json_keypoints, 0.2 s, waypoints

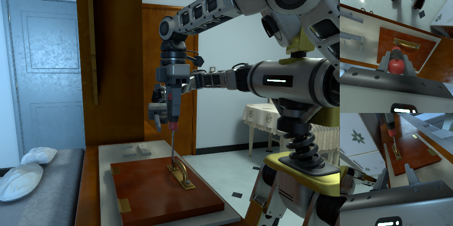R 395 -166 114, 12 90 -41, 99 -13 0, 45. L 421 -30 195, 1 0 -100, -3 100 0, 33. Base. Camera 619 563 298, -30 -94 -17, -95 30 0
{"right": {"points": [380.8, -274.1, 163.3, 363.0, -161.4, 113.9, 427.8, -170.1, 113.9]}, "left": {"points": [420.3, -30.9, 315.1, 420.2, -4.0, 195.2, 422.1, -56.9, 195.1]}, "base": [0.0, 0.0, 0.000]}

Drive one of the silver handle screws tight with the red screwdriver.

{"right": {"points": [381.0, -274.1, 163.0, 363.2, -161.4, 113.6, 428.0, -170.2, 113.6]}, "left": {"points": [421.3, -29.7, 313.1, 426.0, -20.6, 193.2, 416.5, -38.3, 193.1]}, "base": [-0.1, 0.0, 0.000]}
